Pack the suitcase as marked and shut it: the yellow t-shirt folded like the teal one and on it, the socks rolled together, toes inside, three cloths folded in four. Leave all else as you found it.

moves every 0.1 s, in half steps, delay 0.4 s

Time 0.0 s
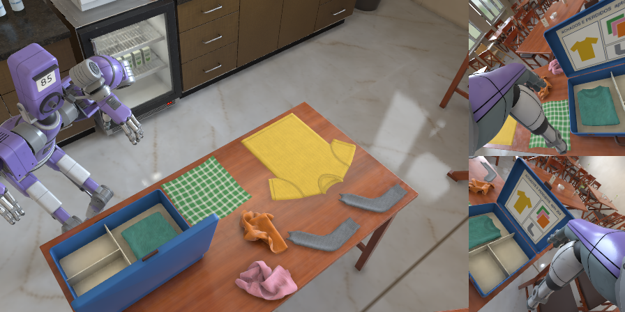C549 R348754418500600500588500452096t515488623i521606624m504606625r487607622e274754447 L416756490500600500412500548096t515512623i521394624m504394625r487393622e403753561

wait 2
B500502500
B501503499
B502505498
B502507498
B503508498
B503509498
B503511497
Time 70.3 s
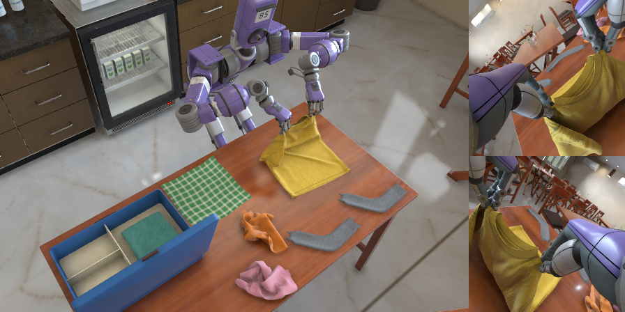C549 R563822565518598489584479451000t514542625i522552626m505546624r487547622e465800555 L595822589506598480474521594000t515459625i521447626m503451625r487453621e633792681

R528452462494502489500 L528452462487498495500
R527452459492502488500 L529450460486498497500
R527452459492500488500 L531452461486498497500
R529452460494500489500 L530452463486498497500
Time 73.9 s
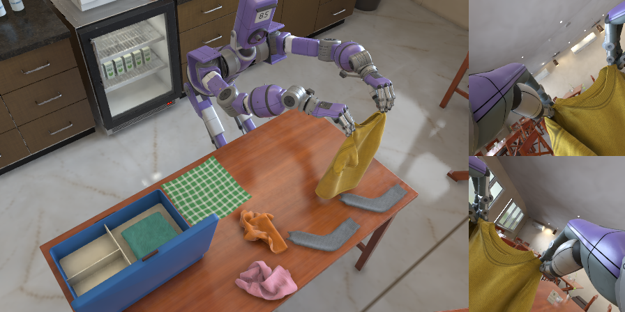C549 R607757503564565459555424466000t514542625i522552626m505546624r487547622e507783561 L639756528523564427481577561000t515459625i521447626m503451626r487453621e613778643

R497528503503494503500 L500528504504508501500
R496536505503492503500e483516489 L497534507504510501500
R493536508503490503500e479516487 L496536509504508501500
R490536509502488505500 L491536511506510500500
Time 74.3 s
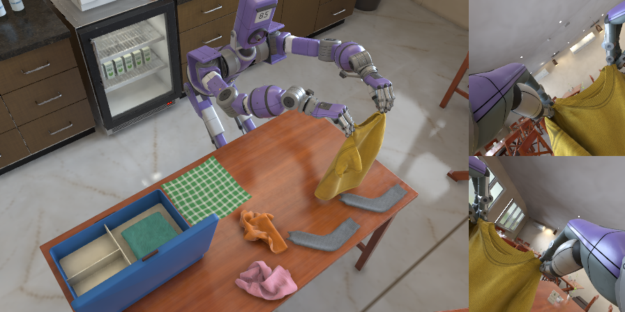C549 R607759503565565460555424466000t514542625i522552626m505546624r487547622e506784560 L639758528522565427481576562000t515459625i521447626m503451626r487453621e614780644

R488534514503488508500 L489536517508512501500
R484534519505488509500 L485534520510514502500
R479536524504486510500 L484534524510514502500
R479534526504486510500 L481534527510512502500
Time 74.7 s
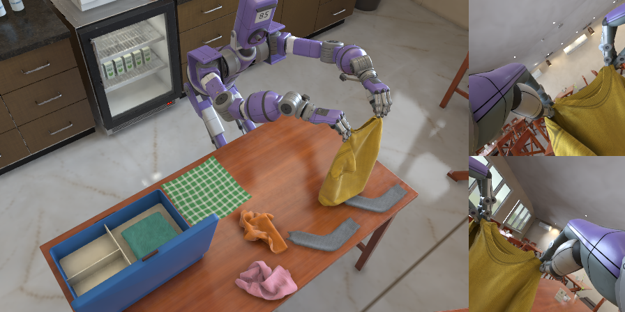C549 R605766505565568466560426469000t514542625i522551626m505546624r487547622e502788558 L638766530516568428485574566000t515459625i521447626m503451626r487453621e618784647

R479536526504486510500 L480538529512512503500e520512530
R480538529504486510500 L480538529513514501500e517510528
R477540530504486512500 L478540528513514501500
R475542529504486512500 L477542530513514501500
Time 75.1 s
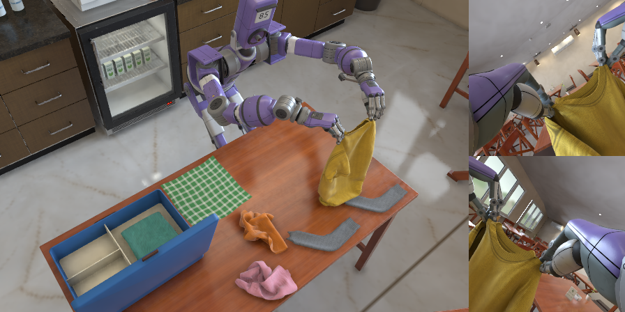C549 R601774510563573474568432473000t514542625i522551626m505546624r487547622e496792556 L634774535509573432491569572000t515459625i521447626m503451626r487453621e623788652

R474542533504486512500 L474542533513514499500
R475542535504486512500 L475544535513514499500
R473544534503486514500e467510497 L472544536513514499500
R473544534503486514500 L473544534513514499500
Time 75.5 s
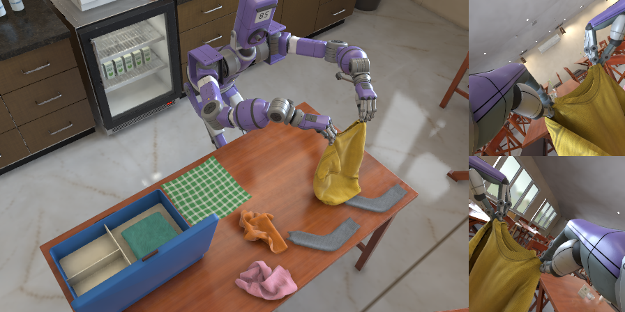C549 R596783516559579482576439479000t514542625i522551626m505546624r487547622e490797554 L629783542502579438499562579000t515459625i521447626m503451626r487453621e626791658

R472544536504486512500 L473544534513514501500
R472546536504486512500 L473546534513514501500
R472546536504486512500 L472546536515514500500e508512523
R474544537504486512500 L472544536515514500500e507506525
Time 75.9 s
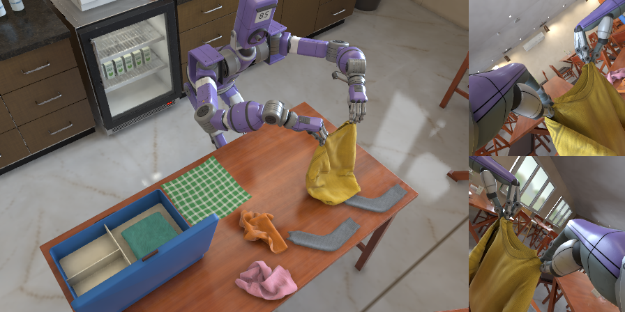C549 R590793524552585489583447486000t514542625i522551626m505546624r487547622e483800553 L623793550497584446508554584000t514459625i521447626m503450626r487453621e629795664

R475544535501488513500 L473544534513514499500
R473546534500488515500 L473544534514512497500
R475544535501490513500 L473544534514510497500
R475544535501490513500 L471544534514510497500
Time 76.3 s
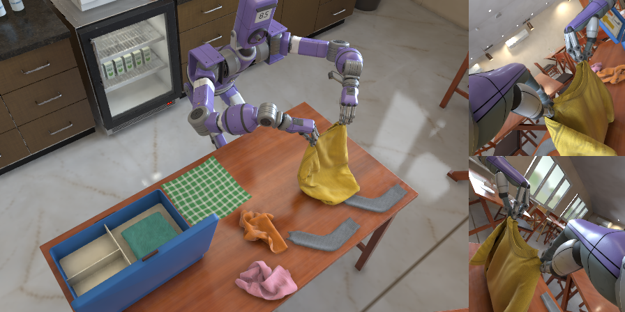C549 R584802532546589496588454492000t514542625i522551626m505546624r487547622e478803553 L617802557493589454515546587000t514459625i521447626m503450626r487453621e631797668

R476542533501490513500 L474544533512510496500
R474542533500492515500 L474542533512508496500
R475544535500492515500 L473544534514508497500
R475542535501490513500e481502503 L474544533514510497500
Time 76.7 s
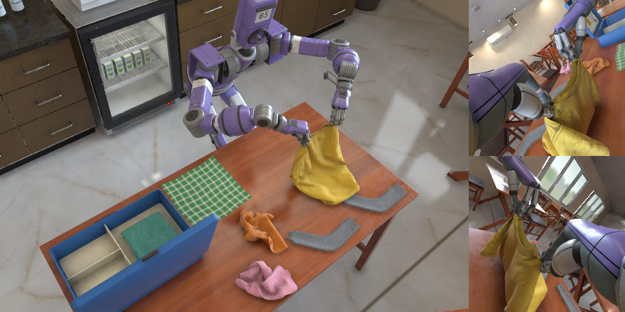C549 R577813541536593500593464501000t514542624i522551626m505546624r487547622e472807554 L610813566491593466525536590000t514459625i521447626m503450626r487453621e632800673

R475544535499490513500 L472544532513510494500
R476542533499490513500 L472542532512510496500
R481534527500492511500 L479534526512508498500
R485524520501496509500 L485526520508506497500e501498507
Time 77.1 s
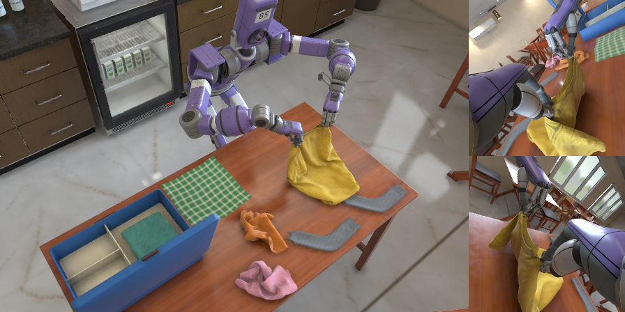C549 R571823548526597502596474507000t514542624i522551626m505546624r487547622e467808554 L605823574492597475532526591000t514459625i521447626m503450626r487453621e633802677

R492512510500498504500 L492512510
R497504503 L497502503502500501500
hold
hold
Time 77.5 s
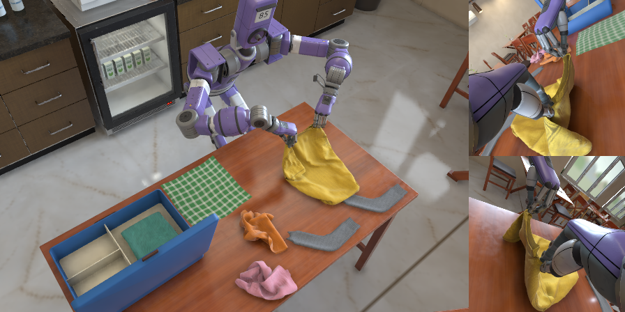C549 R567831554518598502598482512000t514542624i522551626m505546624r487547622e465810555 L600831580493598483538518591000t514458625i521447626m503450626r487453621e633803679

hold
hold
R499500502499500502500 L499502502
R493504512500500504500 L492506510503502499500
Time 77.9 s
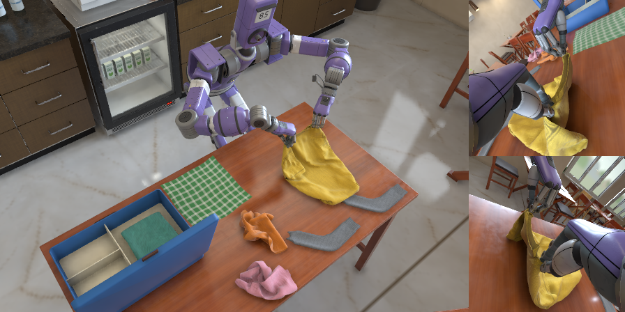C549 R566831555517598502598482513000t514542624i522551626m505546624r487547622e464810555 L599831580493598484538517591000t514458625i521447626m503450626r487453621e633803679

R484510524500498506500 L483510521505502498500
R474516533499498508500 L474514533508502497500
R471518540498498510500 L468518541510502496500
R469520544497498512500 L466520542510502496500
R467520545500498511500 L466520542510502496500
R467518545500498511500e479492504 L466520542510502496500
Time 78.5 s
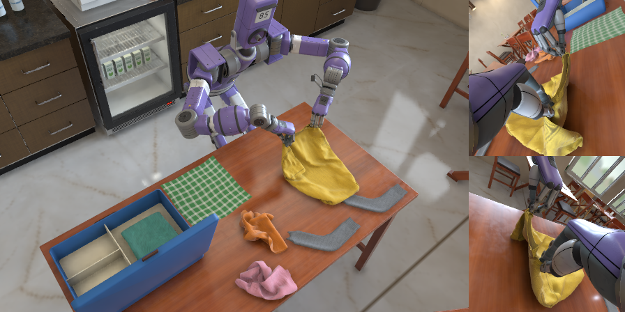C549 R565832557515599502598485513000t514543624i522552626m505546624r487547622e463810555 L598832583494599486539515591000t514458625i521447626m503450626r487453621e633803680

R468518543499496513500 L466518542510502496500e501490509
R469518546499494513500 L465518544511504494500
R469518546497494512500 L465516544513506494500
R467518545497494514500 L466516542513508494500
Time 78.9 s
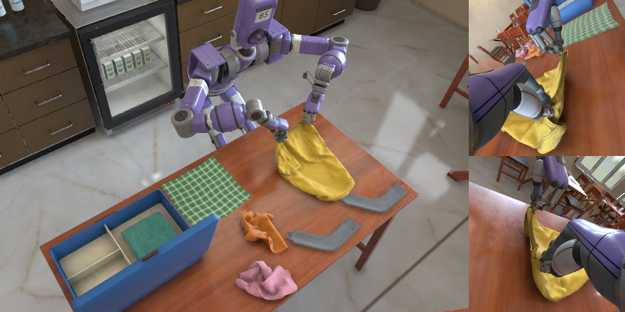C549 R557837567507600501599493515000t514543624i522552626m505546624r487547622e459810556 L590837592497600493540507591000t514458625i521447626m503450626r487453621e634803683

R467516545498492514500 L466518542513510494500
R469516546498490514500 L465518544513510494500
R469518544497490514500 L465518544513510494500
R469516546497490514500 L465518544513510494500e499490491
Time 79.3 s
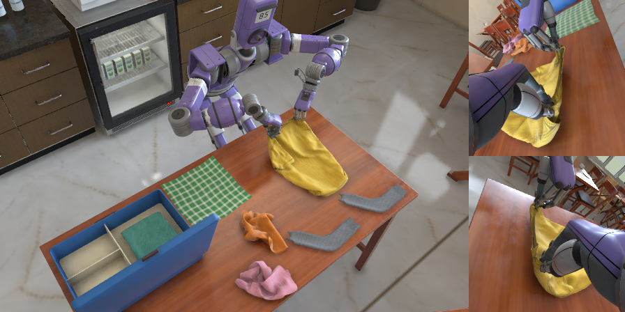C549 R549841578497600499598503519000t514543624i522552626m505546624r487547622e456809557 L582841603502600503543497590000t514458625i521447626m503450626r487453621e634802684

R469514544497492512500 L466516540511508494500
R475512535498494510500 L472512532509506495500
R481510527499494508500 L479508524508506497500
R490506513500496504500 L490504513505504498500
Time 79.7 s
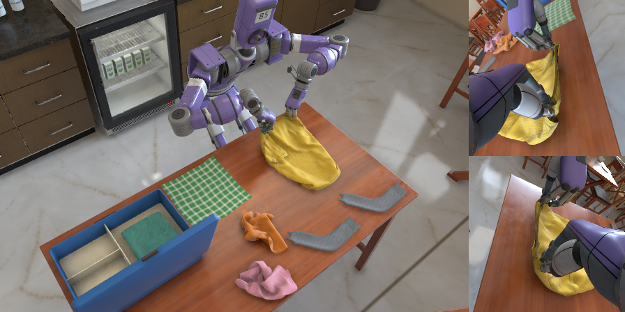C549 R542845586488599496596513524000t514543624i522552626m505546624r487547622e457809557 L575844612506599510549488587000t514458625i521447626m503450626r487453621e634802683

hold
hold
hold
L500500500
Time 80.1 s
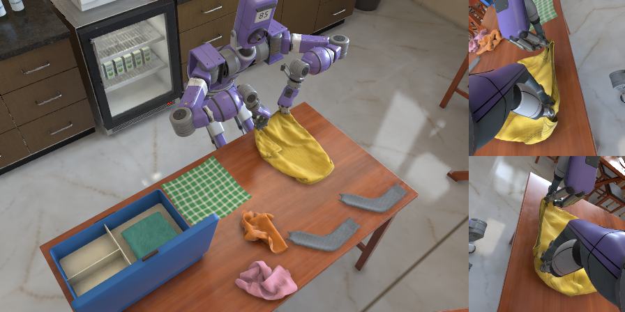C549 R536847594481598493593521529000t514543624i522552626m505546624r487547622e458809556 L569847619511598517553480582000t514458625i521447626m503450626r487453621e633800680

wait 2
R505488493501504498500 L507488494497496501500
R512472481501508492500 L515472484492492503500
R518456471501512487500e486480503 L524456473488488504500
R526444463500516483500e486476503 L529446464485484505500
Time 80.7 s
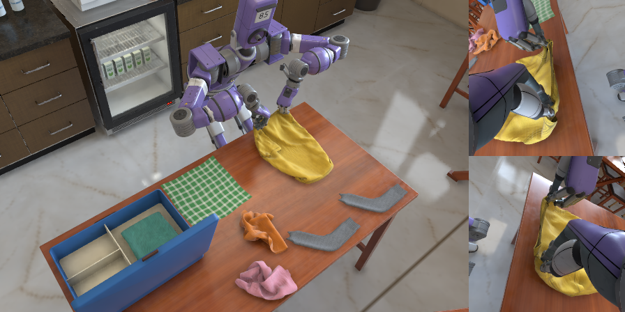C549 R536847595480598494593521530000t514543624i522552626m505546624r487547622e458809556 L569847620511598518553479582000t514458625i521447626m503450626r487453621e633800680

R530438458501518481500 L533440461483482506500
R529438456501520481500 L533438461483480506500
R528440457500520483500 L533438461483480506500
R530440458500518483500 L534438460483482506500
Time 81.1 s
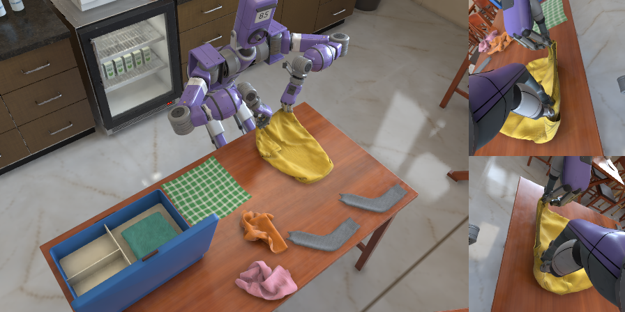C549 R541839589488599496597512521000t514543624i522552626m505546624r487547622e456805557 L574839614507599510546488588000t514458625i521447626m503450626r487453621e634798683

R530440458501518481500 L534440460483482506500e499480508
R531440456501518481500 L534440460482482508500
R528442457501518481500 L534440460483482506500
R530442458501520481500 L534442460483480506500
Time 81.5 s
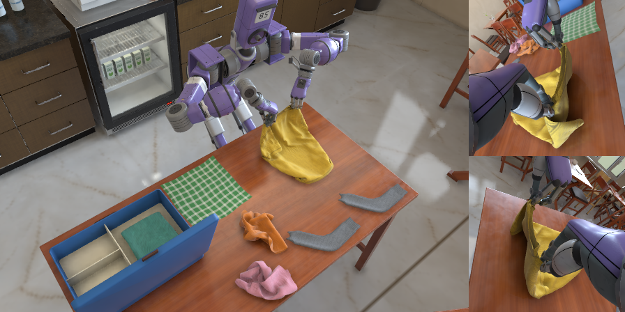C549 R548825580501600498600499507000t514543624i522552626m505546624r487547622e456802557 L581825605502600498533502595000t514458625i521447626m503450626r487453621e634795686

R531442456501518481500 L533442461483482506500
R531440456499516482500 L534440460481484503500
R530440458496514483500 L534440460483486500500
R531440461494514483500e519480497 L531442461483486500500
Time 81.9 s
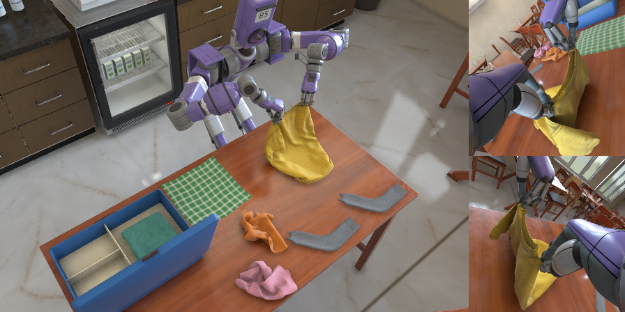C549 R555812570515599498599485492000t514543624i522552626m505546624r487547622e457799557 L588812595498599485518516597000t514458625i521447626m503450626r487453621e633792686

R532440459494514483500e520476497 L531440461483486500500
R530438458493512484500 L532438459481488499500e493478484
R530440458493512484500 L532438459482488497500
R532438459494512483500 L534438460484486498500
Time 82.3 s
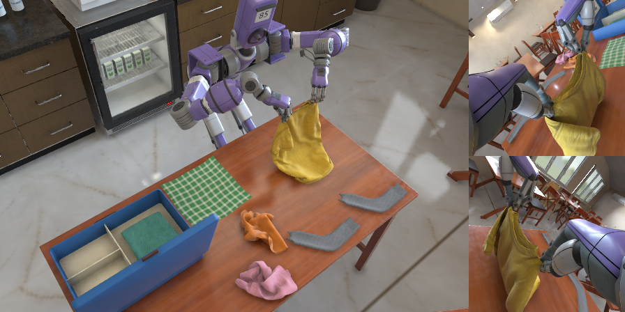C549 R562799561528596494594472482000t514543624i522552626m505546624r487547622e461796556 L595799586499596472507528596000t515458625i521447626m503450626r487453621e632789683

R532442459494512483500 L532442459483488500500
R531442456493514484500 L532444459483488500500
R532444457495514485500 L532444457483488500500
R532446457494512483500 L532446457481488499500
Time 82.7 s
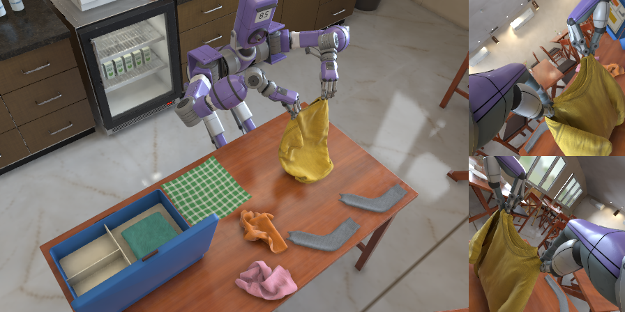C549 R568787552537592488589461476000t514543624i522552626m505546624r487547622e466792555 L602786578503592461499539592000t515458625i521447626m503450626r487453621e631785680

R533450455494512483500 L535450456481486499500
R537452452494514483500 L537450452481486499500e487482473
R537456452493514484500 L537456452484488498500
R537460450492512484500 L537460452484488498500
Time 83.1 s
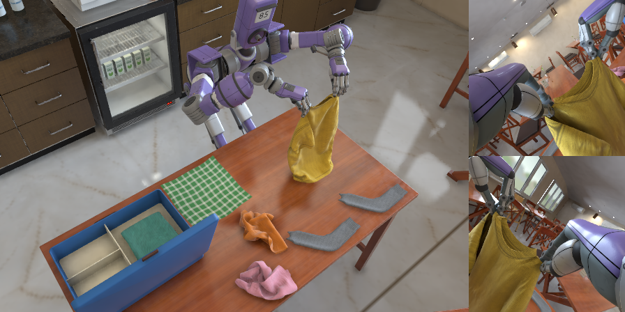C549 R577772541547586480580449469000t514543624i522552626m505546624r487547622e475788555 L610772567507586449490551585000t515458625i521447626m503450626r487453621e629782672

R538464449492510484500e535490503 L537464450482490497500
R541466446492508484500e539490505 L541464446481492494500
R541468446492508484500e538492507 L544468444483492495500
R542470444489508485500 L544472444483490495500
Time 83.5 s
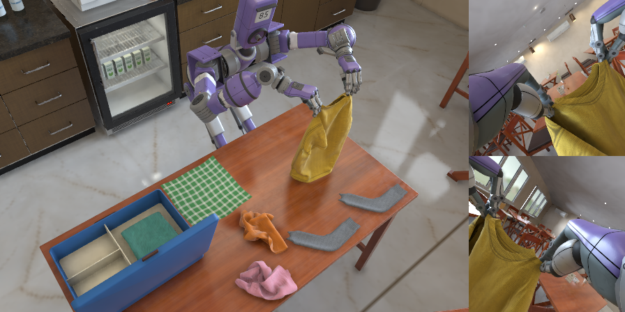C549 R585762530555579471570438464000t514543624i522552626m505546624r487547622e483786555 L618762556513579440483562577000t515458625i521447626m503451626r487453621e626778665

R545470443489508485500 L545470443481490494500
R547474441490508483500 L546472441483492495500
R541480447491508485500 L539478447485492494500
R529486460493506491500 L529486460489494496500e474494468
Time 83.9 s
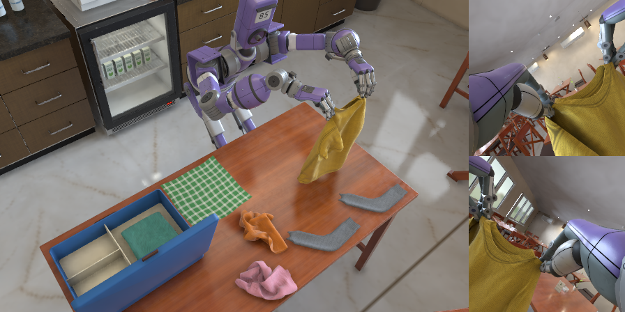C549 R594756520560571464561430464000t514543624i522552626m505546624r487547622e489784556 L627755545519571432481570569000t515458625i521447626m503451626r487453621e623778659

R517490479496504494500 L518492477493496497500e484494481
R507496494 L507496494496498499500
hold
hold
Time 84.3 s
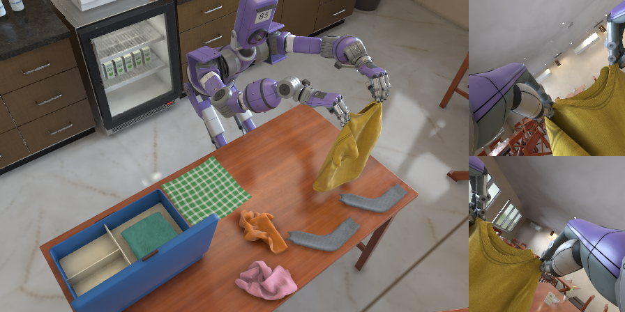C549 R604750506565562456551421466000t514543624i522552626m505546624r487547622e503782560 L637749532526562426480579558000t515458625i521447626m503451626r487453621e615777646

hold
hold
hold
hold
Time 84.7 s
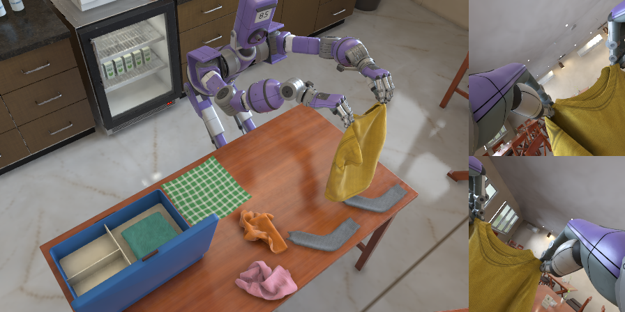C549 R605749506566561455550420466000t514543624i522552626m505546624r487547622e504781561 L637749531527560425480580557000t515458625i521447626m503451626r487453621e614777646

hold
hold
hold
R500514500 L500514500
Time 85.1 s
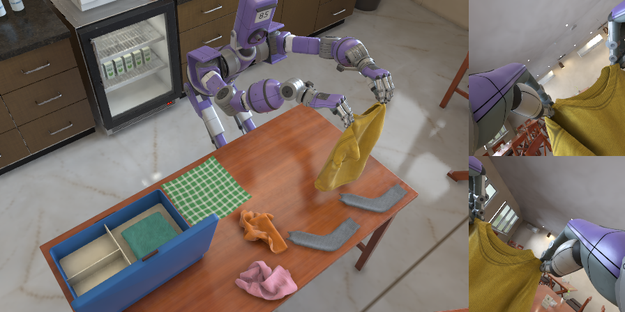C549 R605749506566561455550420466000t514543624i522552626m505546624r487547622e504781561 L637749531527560425480580557000t515458625i521447626m503451626r487453621e615777646

R500532500502500501500 L500530500502500501500
R501544498503500503500 L501544498504500501500
R500546500503500503500 L501546498504500501500
R500542500503500503500 L500544500506500502500
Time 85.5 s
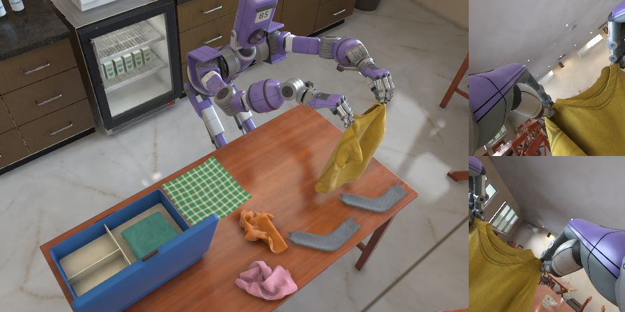C549 R604750506566561455550420466000t514543624i522552626m505546624r487547622e504782560 L637750531527560425480580557000t515458625i521447626m503451626r487453621e615778646

R498536499502500505500 L497534501506500502500
R496526505502498505500 L496526505504502501500
R491518511505498504500 L493518512506504502500
R485512522505498504500e473502493 L485512522506504502500e514498523
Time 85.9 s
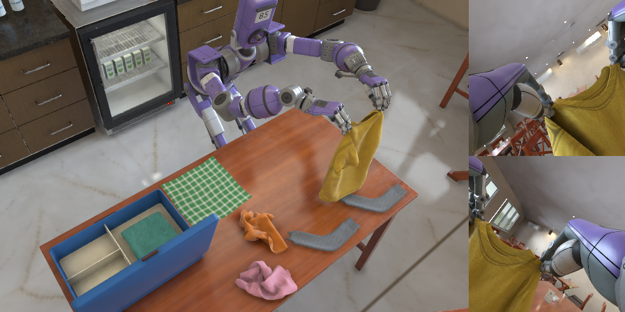C549 R604759506564563456552422465000t514543624i522552626m505546624r487547622e502787558 L638759531526563427479578559000t515458625i521447626m503451626r487453621e617782647

R477510530502496505500 L477510530506504502500
R473508534502496505500 L473510534506504502500
R473510534505496504500 L474510533506504502500
R476512533504496506500 L476512533506502502500
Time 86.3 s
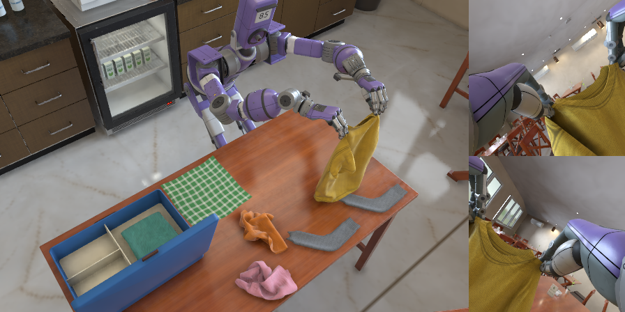C549 R603764507563566458555425463000t514543624i522552626m505546624r487547622e500790557 L636764533524566429479575562000t515458625i521447626m503451626r487453621e620784649

R476512533504496506500 L476512533508502501500
R474512533504496506500 L474512533508504501500
R474514533504496506500 L473512534507504503500
R473514534503496508500 L473516534507504503500e511496530
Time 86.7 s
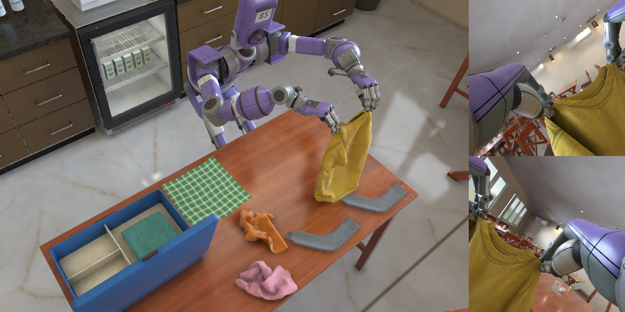C549 R597767516561569462559428463000t514543624i522552626m505546624r487547622e490791555 L630767541521569431480572566000t515458625i521447626m503451626r487453621e624785657

R473516534505496509500 L475516535507504503500
R475518535506494507500 L473516534508506501500
R476520533505494509500 L474522533510506502500
R474522533505496509500e470496501 L474524533509504504500
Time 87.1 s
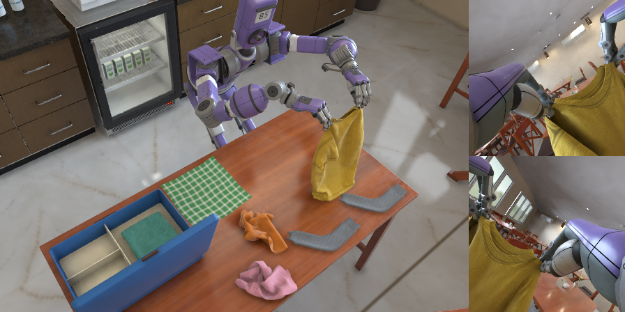C549 R591770523559573465563432463000t514543624i522552626m505546624r487547622e484793554 L624770549518573434480568570000t515458625i521447626m503451626r487453621e627785663

R476522533503496508500e470502501 L476522531509504504500
R478518528504496506500e478506500 L481518527508504501500
R486516518e485504500 L486514518
R494508509501498503500 L492508510502502501500
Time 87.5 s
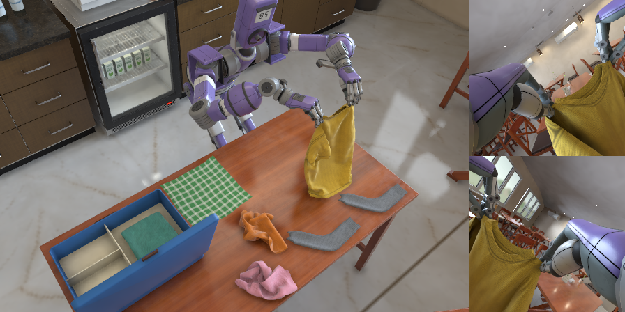C549 R585775531555578470568437463000t514543624i522552626m505546624r487547622e478793554 L618775556515577438482563575000t515458625i521447626m503451626r487453621e629786669

hold
L500500500502500501500
hold
hold
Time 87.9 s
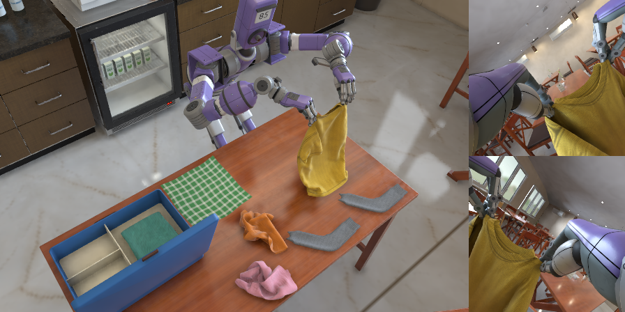C549 R582778535554580472571439463000t514543624i522552626m505546624r487547622e474794554 L615778560513579441483561578000t515458625i521447626m503451626r487453621e630787671

hold
hold
hold
hold
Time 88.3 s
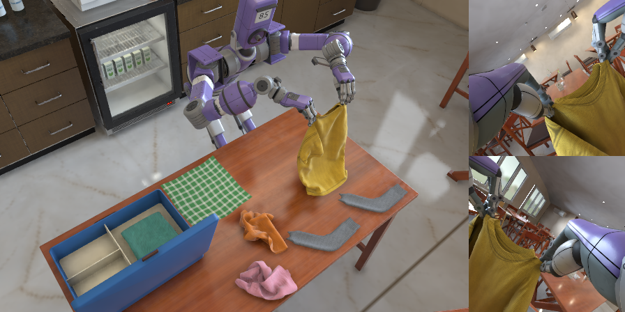C549 R582778535553580472571440463000t514543624i522552626m505546624r487547622e474794554 L615778561513580442483560578000t515458625i521447626m503451626r487453621e630786671

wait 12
R492508510503498503500 L494508510502502501500
R485518522503496508500 L485518520506506500500
R477528530504494510500 L477528530511508500500
R473534534506490513500 L473534534514508502500
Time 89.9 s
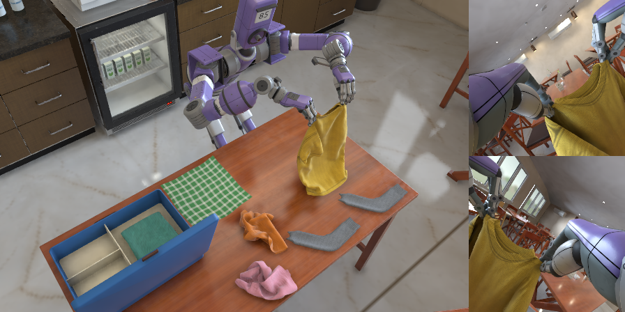C549 R582778535553580472571440464000t514543624i522552626m505546624r487547622e474794554 L615778561513580441483560578000t515458625i521447626m503451626r487453621e630786671

R472536536506490513500 L472536536514508503500
R472536536506490513500 L472536536514510503500
R472538536506490513500 L472540536516510502500e504504521
R473538534506490513500 L473538534516510502500e503502519
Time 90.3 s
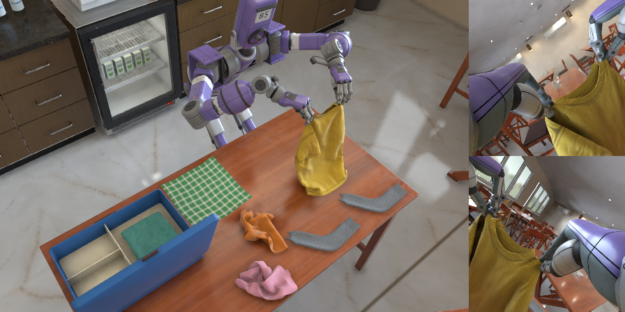C549 R579782539550583475575444464000t514543624i522552626m505546624r487547622e472795554 L612782565511582444486557581000t515458625i521447626m503451626r487453621e631787674

R474540533507492514500 L473538534514510502500e503500520
R475540535507490514500 L473540534514510502500
R475540535505488515500 L474542533514510502500
R476540533503488514500 L475540531515512500500
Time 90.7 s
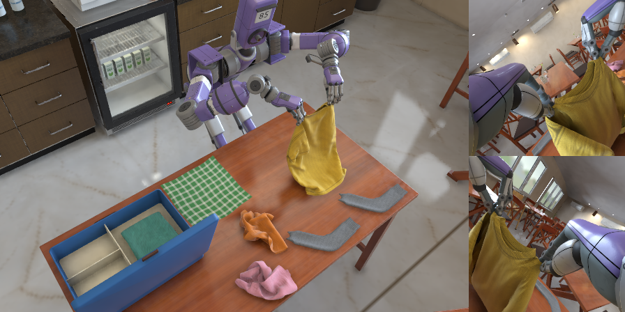C549 R571791548543589483583454469000t514543624i522552626m505546624r487547622e465797555 L604791574505589454491546588000t515458625i521447626m503450626r487453621e632789680

R476542533503488514500 L474542533515512500500
R476542531503488514500 L475542531513512499500
R476542531503488514500 L475542531513514499500
R476544531503488514500e481502505 L476542531513514499500
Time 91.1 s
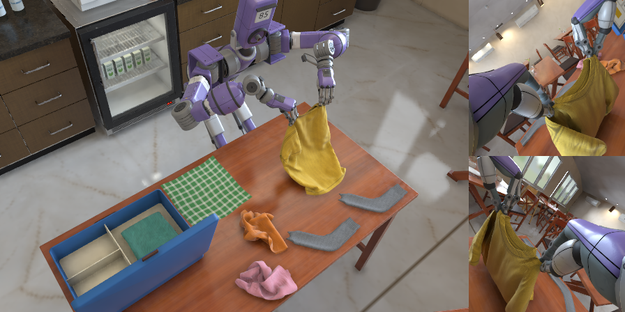C549 R566799555536593489589463473000t514543624i522552626m505546624r487547622e461798556 L599799581502593462496538593000t514458625i521447626m503450626r487453621e633790683

R476542531503488514500 L476544531513512499500
R476542531503486514500 L475546531515512500500
R478546532503486514500 L475546529515512500500
R479546530503488514500 L477546530514514497500
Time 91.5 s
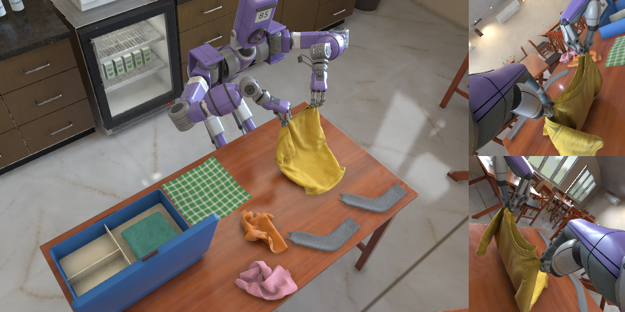C549 R560810564525597494595474482000t514543624i522552626m505546624r487547622e457800557 L593810589499596473507527596000t514458625i521447626m503450626r487453621e633793686

R479546530503488514500 L477546530514514497500
R478546532503486514500 L475544529513512499500e499502502
R476546531501486513500 L475546529513512499500
R477544530499488513500 L478546528512514496500
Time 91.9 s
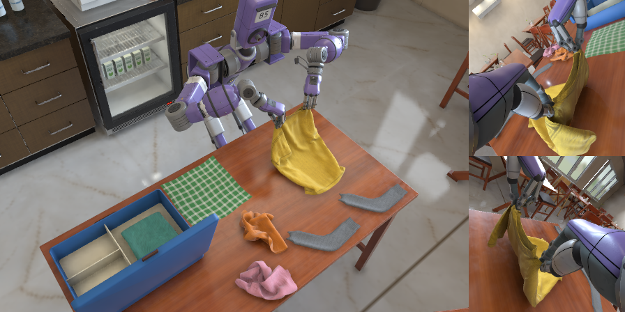C549 R555819570517599497598483490000t514543624i522552626m505546624r487547622e455802557 L588818595498598483515518597000t514458625i521447626m503450626r487453621e634795687

R479548530499486513500 L475548529512514496500
R480546529499486513500 L476546527512514496500
R479548530499486513500 L475548529513514494500
R479546530499486513500 L478546528513514494500
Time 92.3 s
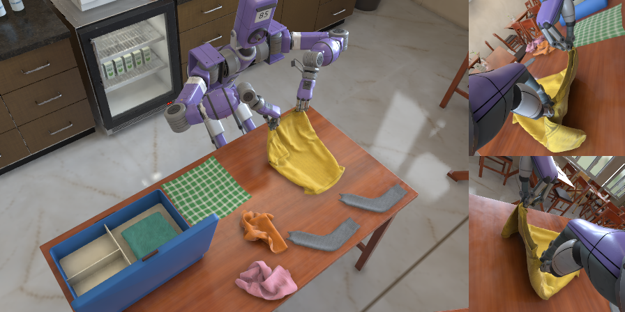C549 R549830578506600499600494501000t514543624i522552626m505546624r487547622e453805558 L582830603499600494526506596000t514458625i521447626m503450626r487453621e634798688

R479548530499486513500 L478546528512514496500
R479548530499486513500 L476548527512514496500
R480548529499486513500e505508498 L475550529510514496500
R481546527497486512500 L479546526510514496500e499510487
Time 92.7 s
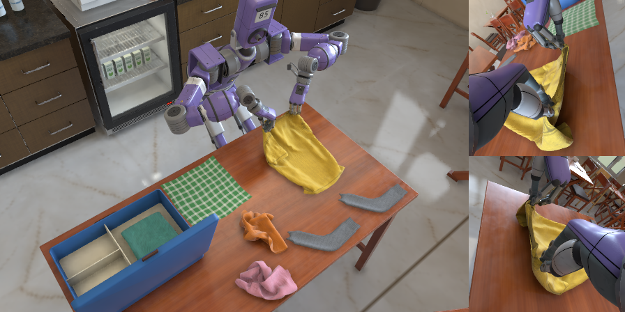C549 R544841584496600499599504511000t514543624i522552626m505546624r487547622e453808558 L577840610502600503536496593000t514458625i521447626m503450626r487453621e634801686

R484538524498488510500 L483538521510512496500
R489528517500492506500 L488528514508508497500
R494514509501496503500 L493516508
L499504504500502500500
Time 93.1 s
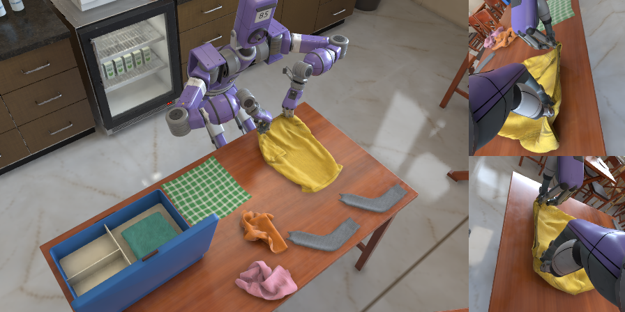C549 R539851590487599497597513521000t514543624i522552626m505546624r487547622e454810558 L572851616506599511546487588000t514458625i521447626m503450626r487453621e634804684

hold
hold
hold
R497508503499498502500 L497508503
